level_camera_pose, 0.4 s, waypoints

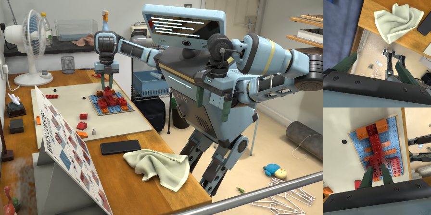R -239 543 1374, -1 100 -1, 95 1 32, 25. L 180 417 886, 0 100 0, -55 0 83, 110. Base. Camera 645, 2 42 91, 100 -5 0
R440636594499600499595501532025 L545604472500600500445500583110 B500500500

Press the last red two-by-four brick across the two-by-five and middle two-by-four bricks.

R443639596500600500592500539000 L545604471500600500445500583110
